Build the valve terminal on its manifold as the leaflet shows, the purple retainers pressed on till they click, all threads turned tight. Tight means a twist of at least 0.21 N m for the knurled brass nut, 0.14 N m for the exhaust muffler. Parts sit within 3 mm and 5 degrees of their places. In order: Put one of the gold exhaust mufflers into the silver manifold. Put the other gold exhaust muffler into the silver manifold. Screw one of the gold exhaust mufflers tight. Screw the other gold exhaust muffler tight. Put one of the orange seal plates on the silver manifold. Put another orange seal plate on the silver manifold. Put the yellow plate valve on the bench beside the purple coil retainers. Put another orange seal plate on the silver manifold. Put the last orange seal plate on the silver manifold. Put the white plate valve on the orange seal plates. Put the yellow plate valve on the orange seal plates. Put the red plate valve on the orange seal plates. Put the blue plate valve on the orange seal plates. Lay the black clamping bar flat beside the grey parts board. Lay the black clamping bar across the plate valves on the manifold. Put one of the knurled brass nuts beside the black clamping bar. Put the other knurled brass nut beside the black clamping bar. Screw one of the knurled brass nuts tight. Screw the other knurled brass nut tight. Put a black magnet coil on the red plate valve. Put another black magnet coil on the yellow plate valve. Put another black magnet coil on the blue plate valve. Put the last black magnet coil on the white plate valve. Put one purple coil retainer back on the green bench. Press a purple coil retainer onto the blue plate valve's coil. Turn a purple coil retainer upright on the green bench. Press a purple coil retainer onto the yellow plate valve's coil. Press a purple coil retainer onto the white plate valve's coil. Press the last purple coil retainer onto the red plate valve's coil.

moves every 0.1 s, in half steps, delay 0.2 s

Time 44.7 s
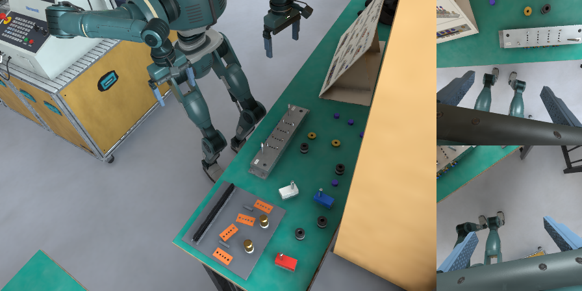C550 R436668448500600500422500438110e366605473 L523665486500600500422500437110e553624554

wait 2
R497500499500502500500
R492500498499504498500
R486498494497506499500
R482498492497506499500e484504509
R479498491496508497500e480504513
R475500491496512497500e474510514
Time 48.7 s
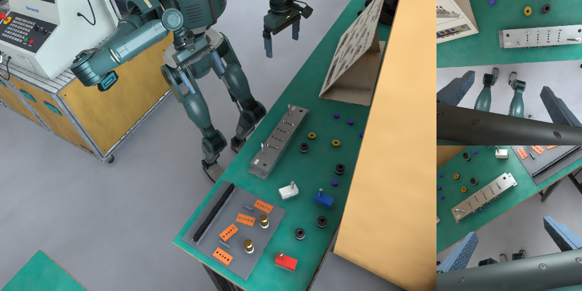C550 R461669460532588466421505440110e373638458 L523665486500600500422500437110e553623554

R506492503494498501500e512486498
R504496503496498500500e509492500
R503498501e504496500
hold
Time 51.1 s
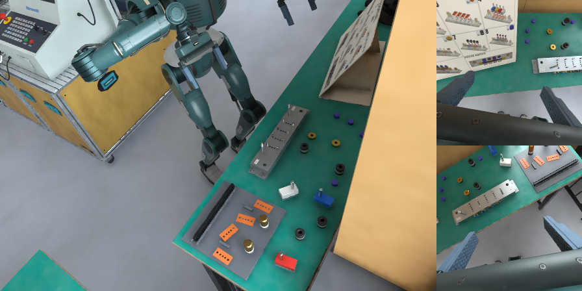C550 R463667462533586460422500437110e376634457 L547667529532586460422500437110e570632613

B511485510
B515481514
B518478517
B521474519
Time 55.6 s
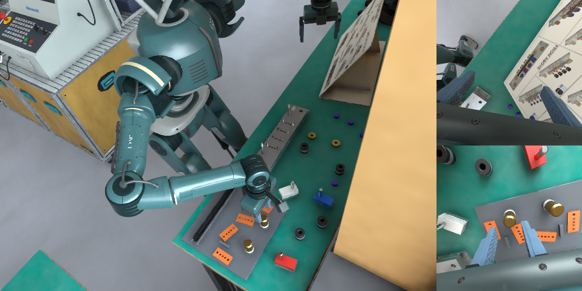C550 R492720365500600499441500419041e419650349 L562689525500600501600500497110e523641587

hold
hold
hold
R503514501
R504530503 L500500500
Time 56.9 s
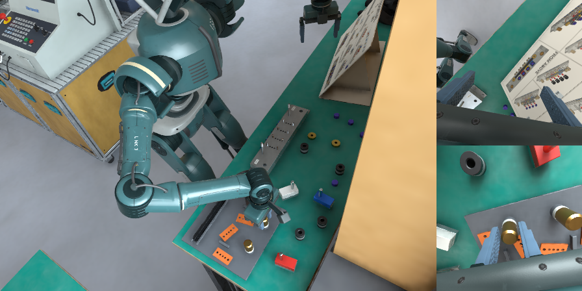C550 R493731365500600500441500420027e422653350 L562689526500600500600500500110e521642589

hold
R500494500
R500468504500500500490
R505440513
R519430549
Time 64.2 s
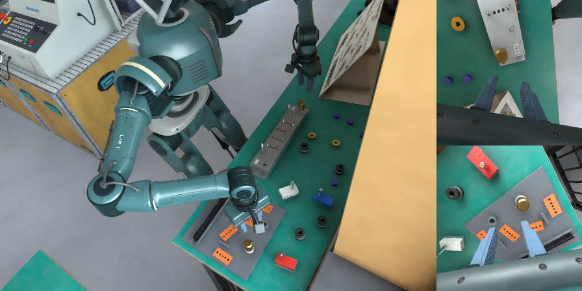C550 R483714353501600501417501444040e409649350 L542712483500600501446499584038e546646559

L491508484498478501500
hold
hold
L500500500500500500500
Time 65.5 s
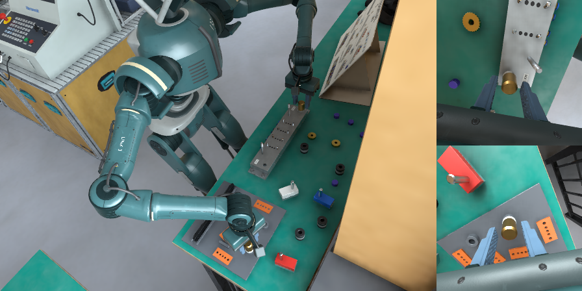C550 R480730347500600500422500437040e408653350 L538725476500600500421500561038e549653548

R500500500
L500500500
hold
hold
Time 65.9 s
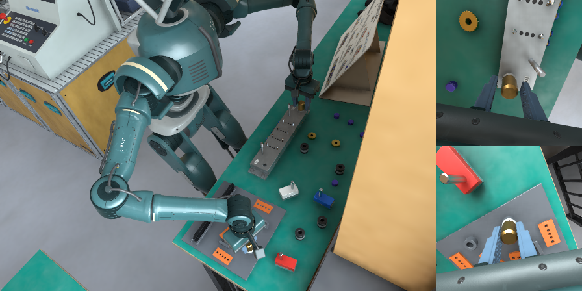C550 R480731347500600500422500437024e408653351 L538727476500600500421500561038e549654548

hold
R500500500500500500490
L500500500500526500500
L500500500500574500500e503488496
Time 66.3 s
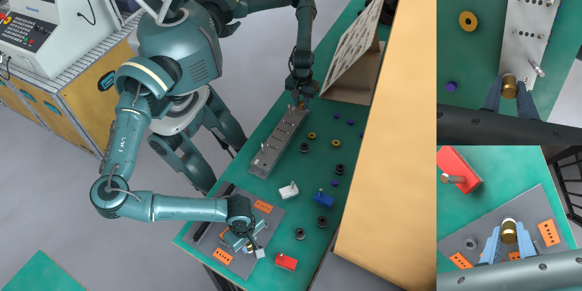C550 R480731347500600500422500437024e408653351 L538727476500600500421500561023e549654548

R500484500500496500500 L500500500500610500490
R500456500500492500500 L502500499500624500500
R503428514500482500500 L502500499500626500500e504484498
R508412536501466502500 L502500499500626500500
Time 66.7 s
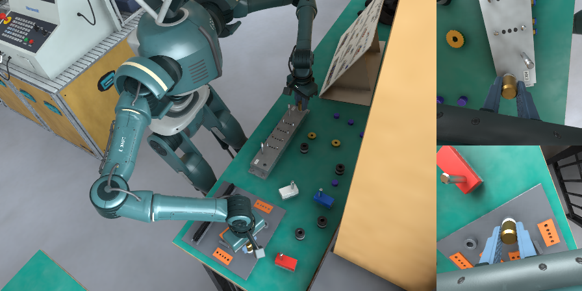C550 R480730347500600500423500436023e408653351 L538727476500600500455500589023e549652548

R517420566501452502500 L502500499500626500500
R524446591499446503500 L502500499500626500500
R530474611498444501500 L501500497500626500500e503484494
R531490617500442500500 L501500497500626500500
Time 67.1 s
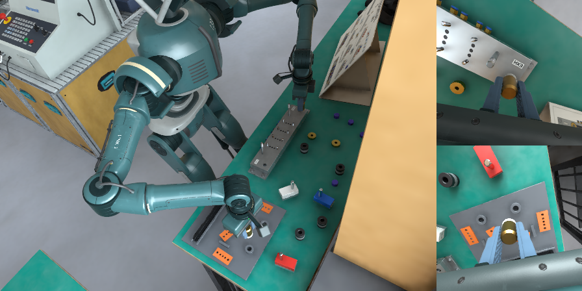C550 R481714353500600500438500421023e407649350 L538727476500600500542500591023e550650547

R530498620503440501500e570506499 L501500497502626499500
R530502620501440502500e580504500 L501500497502626499500
R532502619500440500500 L501500497502626499500
R530500620500442500500 L501500497502626499500
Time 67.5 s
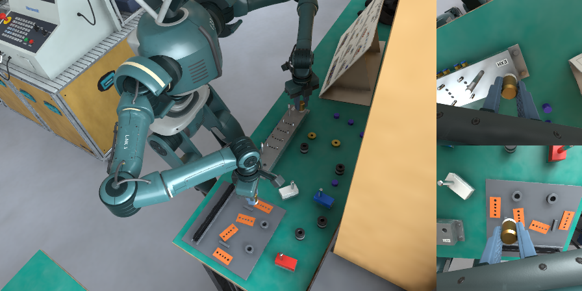C550 R488711377500600500476500403023e418650349 L538727476500600500597500524023e550647547

R529506618502444499500 L499500498502624499500e503486489
R530518615500446500500 L499500498502624499500
R525536598501450502500 L499500498502626499500
R518554567501458502500 L499500498502626499500e504486491
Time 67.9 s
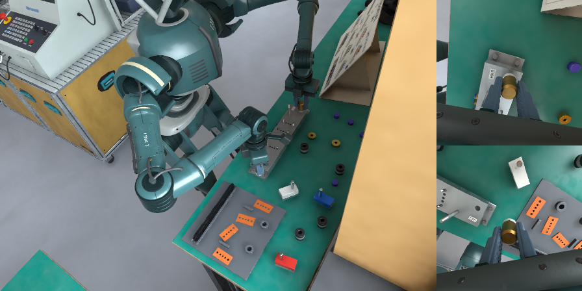C550 R494711402500600499518499402023e438653352 L538727476500600500580500439023e551645546

R509552534502472499500 L499500498502600499500
R502530512 L499500498502552499500
hold
hold
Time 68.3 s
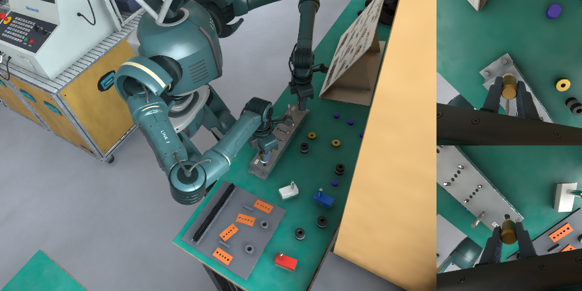C550 R498720417499600500546500411023e452659358 L538727476500600500509500400023e551643544

hold
hold
R500516500 L499500498500550500500
R498530501 L499500498500600500500
R498528501 L499500498502624499500e502486492
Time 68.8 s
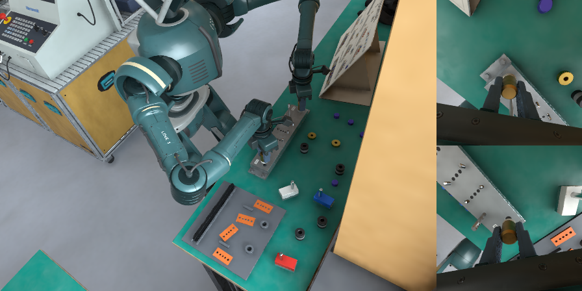C550 R498721418500600500547500412023e452659359 L538727476500600500502500400023e551642544

R500516500 L499500498500624500500
R500510500 L499500498500624500500
R500510500 L499500498500618500500e501484490
L500500500500576500500
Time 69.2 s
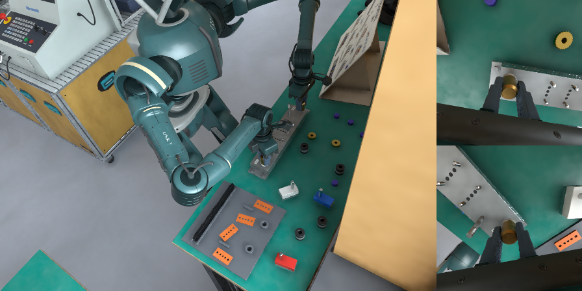C550 R498726418500600500547500412023e452662359 L538727476500600500431500428023e551641543

L500500500500530500500
hold
hold
R502504499497550499500
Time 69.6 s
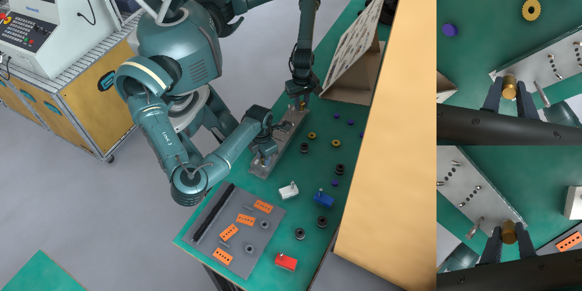C550 R498727418500600500547500412023e452662359 L538727476500600500403500475023e551638542

R502504499499598498500
R502504499500624500500
R502504499500626500500
R502504499500626500500
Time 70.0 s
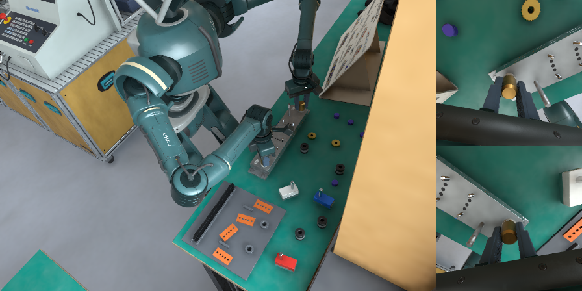C550 R498727418500600500516500401023e451664359 L538727476500600500403500476023e551639542

R502504499500626500500
R502504499500626500500
R502504499500626500500
R502504499500628500500
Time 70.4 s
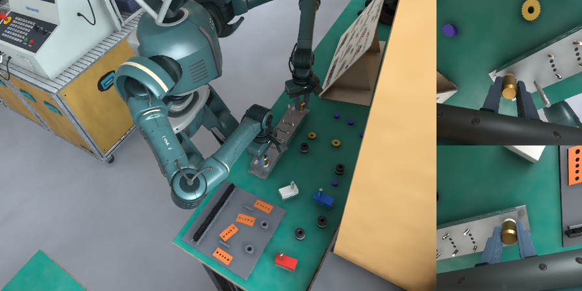C550 R498727418500600500434500425023e450669360 L538727476500600500403500476023e551639542

R502504499499628498500
R502504499499626498500
R502504499500626500500
R502504499499626498500
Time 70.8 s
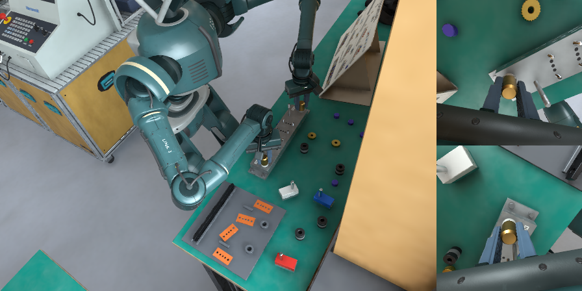C550 R498727418500600500400500505023e448674362 L538727476500600500403500476023e551639542

R501504497499626498500
R501504497499626498500
R501504497499628498500
R501504497499628498500e491524512
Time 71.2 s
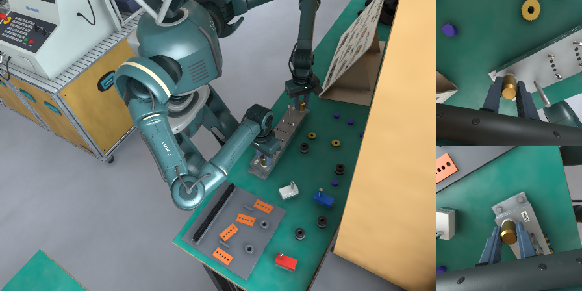C550 R498727418499600500441500580023e446680364 L538727476500600500403500476023e551639542

R501504497499626498500e494512506
R501504497499626498500e497500499
R501504497499626498500e496504500
R501504497499628498500e497502499
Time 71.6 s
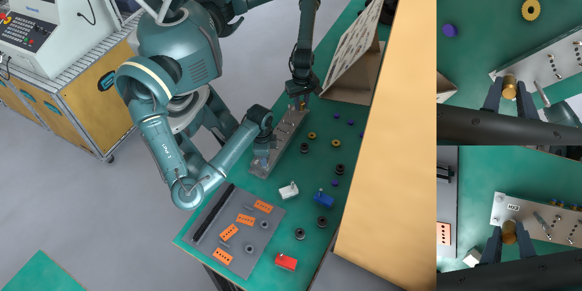C550 R498727418499600500525500597023e445684367 L538727476500600500403500476023e551638542

R501504497499628498500e496506502
R501504497499626498500e499500498
R501506497499618498510
R501506497499578498500
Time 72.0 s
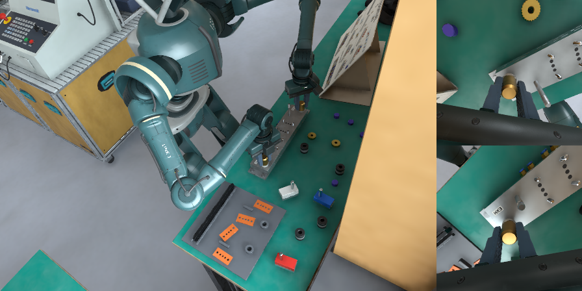C550 R498727418500600500591500541023e444685367 L538727476500600500403500476023e551639542

Re496502502
hold
R500498500500492500500
R500496500500452500500
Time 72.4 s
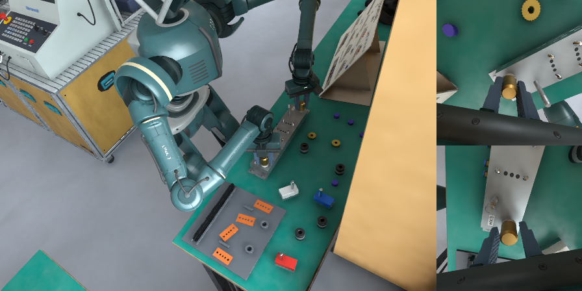C550 R498728418500600500599500486033e444686367 L538727476500600500403500476023e551639542

R500494500500408500500
R501494502498382501500
R500498500498378501500
R500500500500378500500
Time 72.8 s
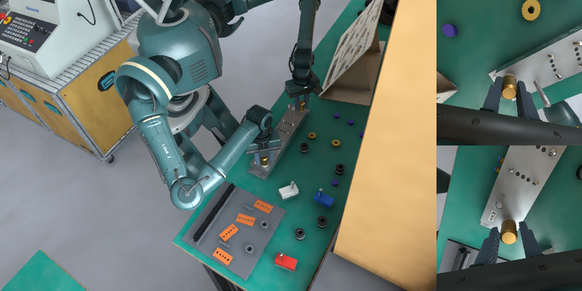C550 R498727418500600500598500518033e445683366 L538727476500600500403500476023e551639542

R500500500501378502500
R500500500500376500500
R500500500500376500500
R500500500500378500500
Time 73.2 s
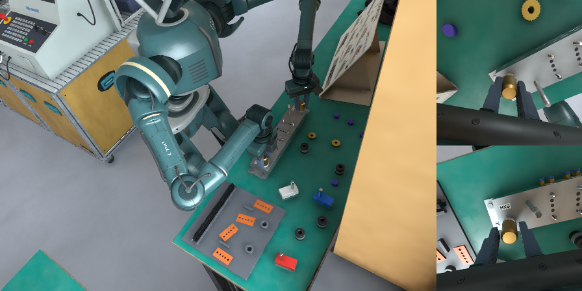C550 R498727418500600500549500587033e447677363 L538727476500600500403500476023e551639542

R500498500500378500500
R500500500500378500500
R500500500500378500500 L500500500500500500510
R500500500500378500500
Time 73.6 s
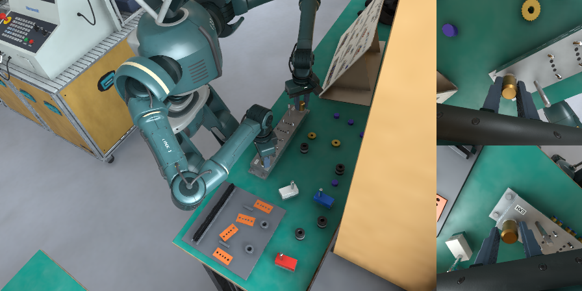C550 R498727418500600500464500593033e448672361 L538727476500600500403500476023e551639542

R500500500500376500500
R500500500500376500500e511470494
R500500500498378501500 L500500500500492500500
R500498500498378501500 L500500500500452500500
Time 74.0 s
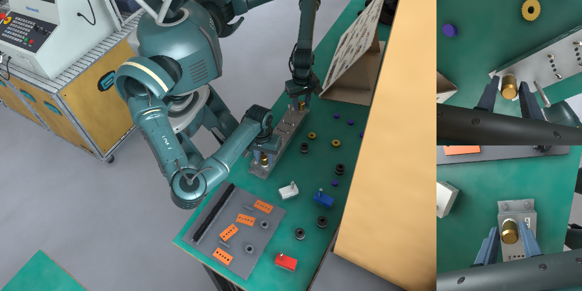C550 R498727418500600500405500532033e450667360 L538727476500600500403500476033e551639542

R500500500500378500500 L500500500500408500500
R500500500501378502500 L500500500500384500500
R500500500500378500500 L500500500499378498500
R501500502500376500500 L500500500500376500500e499508503
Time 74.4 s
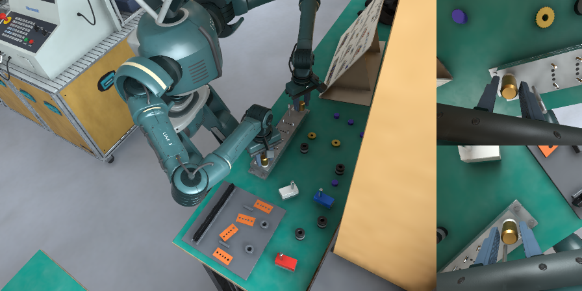C550 R498727418500600500415500448033e452662359 L538727476500600500416500446033e551640543

R500500500498376501500 L498500501500376500500
R500500500498378501500 L500500500500378500500
R500500500500386500483 L500500500500378500500
R500500500500426500500 L500500500499378498500e499508503
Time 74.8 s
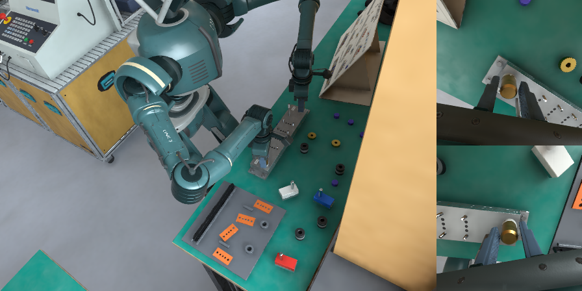C550 R498727418500600500486500401033e453658359 L538727476500600500488500401033e551642544

R500500500500470500500 L500500500499378498500
L500500500500378500500
R499500498500508500500 L500500500498376501500
R499500498500550500500 L500500500500376500500e499506503
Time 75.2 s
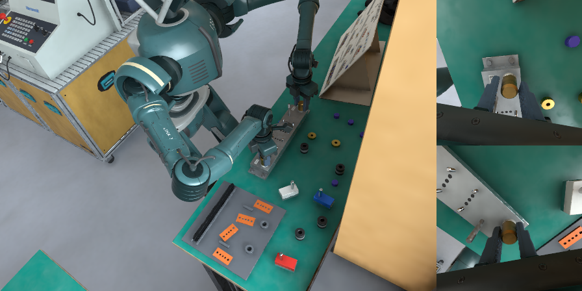C550 R498727418500600500540500408024e454655359 L538727476500600500568500427033e551644545

R499500498500594500490 L500500500500378500500
R499500498500618500500 L501500497499378498500
R499500498500622500500e496514502 L500502500499378498500
R500500500500624500500 L498500501500378500500
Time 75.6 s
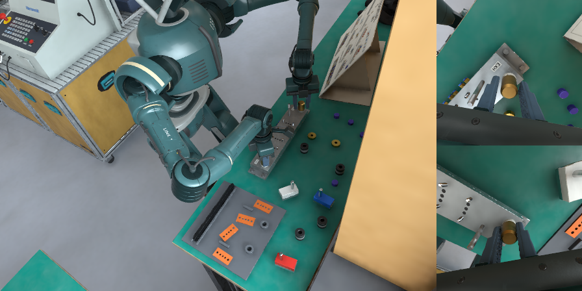C550 R498727418500600500508500400024e454657359 L538727476500600500600500506033e551646546

R500500500500624500500 L500500500500378500500
R500500500502622499500 L500500500500378500500e498510501
R500500500502622499500 L500500500499378498500
R500500500500624500500 L500500500499376498500
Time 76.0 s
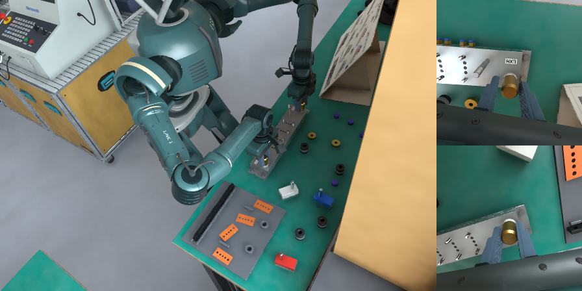C550 R498727418500600500428500431023e453660359 L538727476500600500560500580033e550650547

R500500500502624499500 L498500501500384500483e498508505
R500500500502622499500 L500500500500426500500
R502500499499622498500 L500500500500472500500
R502500499499622498500 L500502500500496500500
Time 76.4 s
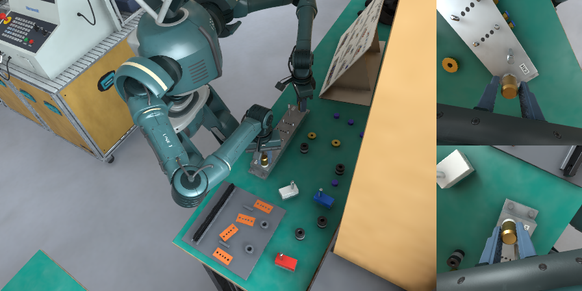C550 R498727418499600500401499511023e451665360 L538727476500600500478500598031e550652548

R502500499501624497500 L500502500500508500500
R502500499499624498500 L500502500500548500500
R502500499499622498500 L500502500500594500490
R504500498499622498500 L500502500500618500500
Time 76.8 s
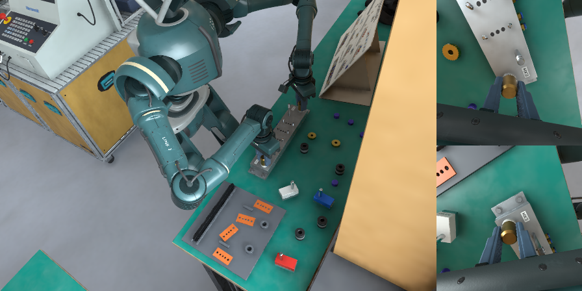C550 R498727418499600500444500583023e449670361 L538727476500600500467500595023e550652548

R504500498499622498500e492520506 L502502499500622500500e505484493
R504500498499624498500 L502502499500622500500
R504500498499624498500 L499502498500622500500
R503500496499624498500 L499502498502624499500
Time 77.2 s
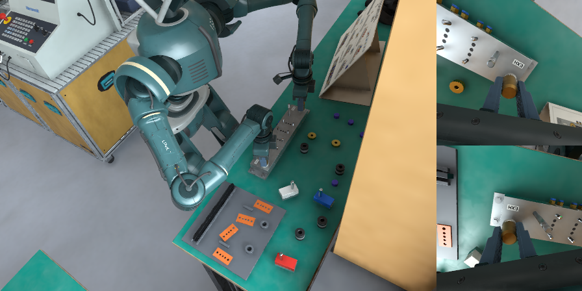C550 R498727418499600500528500596023e447676363 L538727476500600500540500592023e550650547

R503500496499622498500 L499502498502624499500e503488494
R503500496499622498500 L499502498502622499500
R503500496499614498500 L499502498502614499500
R503500496497574499500 L499502498502574499500
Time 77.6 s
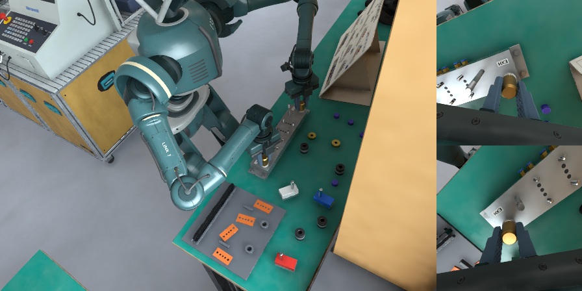C550 R498727418500600501592500540023e445681365 L538727476500600499596500527023e550648547

R501500497498530501500 L499502498502530499500
hold
hold
R500500496500500500510 L499502498502548499500e503488494
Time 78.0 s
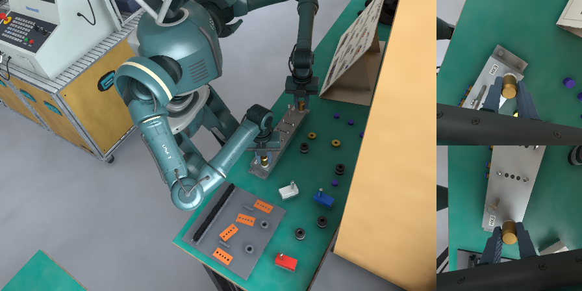C550 R498727418500600501599500486023e444686367 L538727476500600499596500474023e550646546

L499502498502598499500
L499502498502620499500
R501500502498490501500 L499502498502622499500
R501500502497450499500 L499502498502622499500e503486489
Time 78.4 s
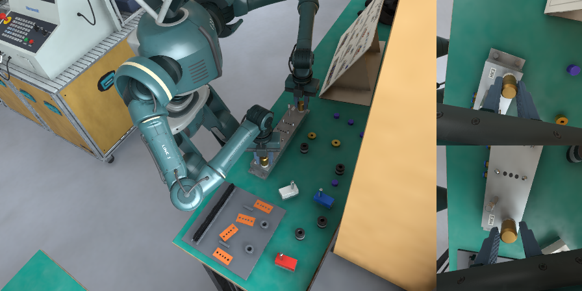C550 R498727418500600501599500485033e444686367 L538727476500600500588500453023e551645546

R500500500500406500500 L499502498502624499500
R499500498500382500500 L499502498502624499500
R500500500500378500500 L499502498500622500500
R500500500500378500500 L499502498500622500500e501488490
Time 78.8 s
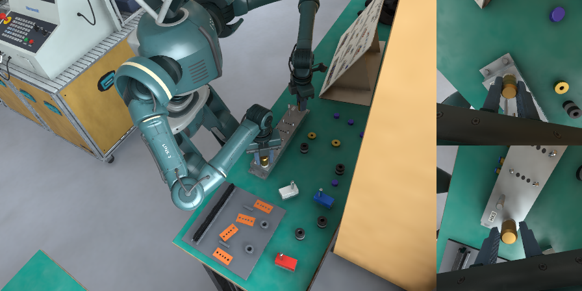C550 R498727418500600500598500518033e445683366 L538727476500600500510500400023e551643544

R500500500500378500500 L499502498502624499500
R500500500500378500500 L499502498502624499500
R500500500500378500500 L499502498500614500510e501486490
R500500500500378500500 L499502498500574500500
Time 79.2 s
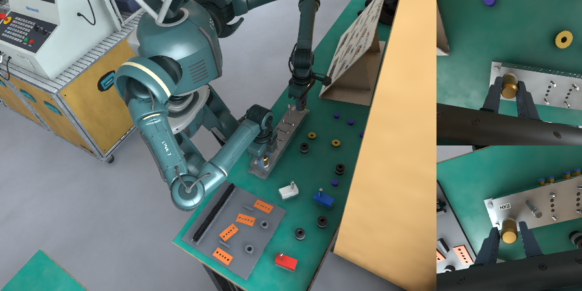C550 R498727418500600500549500587033e447677363 L538727476500600500430500429023e551640543

R500500500500376500500
R500500500498376501500
R500500500498378501500 L501498502502492499500
R500500500500378500500e510470493 L500498500500452500500
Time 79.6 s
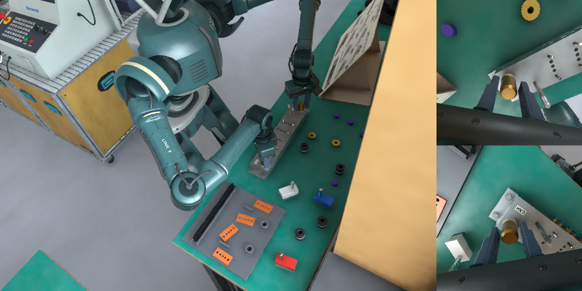C550 R498727418500600500464500593033e448672361 L538727476500600500403499476033e551639542

R500500500501378502500 L500500500499406498500
R500498500500378500500 L500500500500382500500
R500500500500378500500 L500500500500378500500
R500500500500376500500 L502500499500378500500
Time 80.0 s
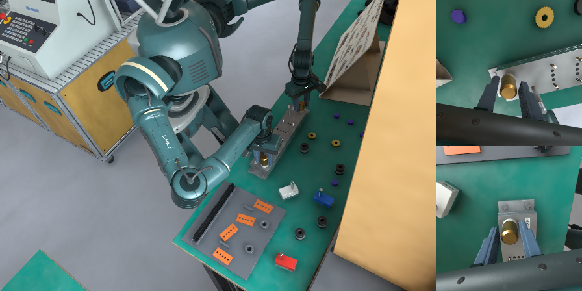C550 R498727418500600500405500532033e450666360 L538727476500600500416500446033e551639543

R500500500500376500500 L500502500500378500500e500510504
R500500500500378500500 L501500502499378498500
R500500500498378501500 L500500500499378498500
R500500500498378501500 L500500500498376501500e498508505
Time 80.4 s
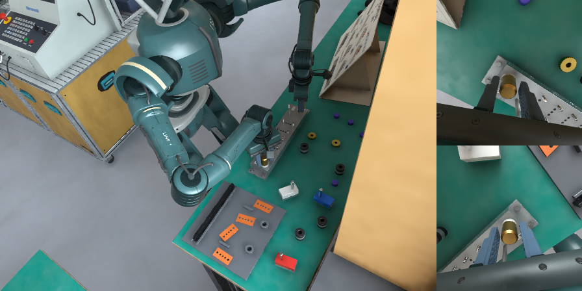C550 R498727418500600500415500448033e452662359 L538727476500600500487500401033e551642544

R503500501500378500500 L500500500498376501500
R500500500500378500500 L500500500500378500500
R500500500498384501483 L498500501500378500500
R500498500498424501500 L500500500499378498500
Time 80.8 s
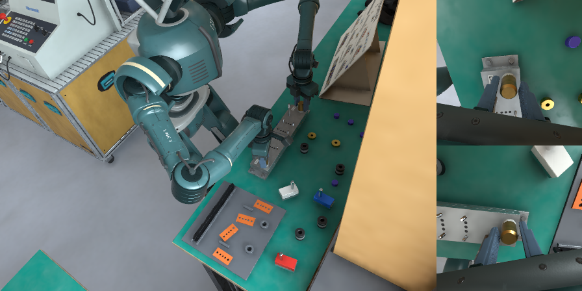C550 R498727418500600500485500401033e453658359 L538727476500600500568500427033e551644545

R500500500 L500500500499378498500e498510501
R499500498500496500500 L500500500500378500500
R499500498500508500500 L500500500500376500500
R499500498500550500500 L500502500500376500500e499508503
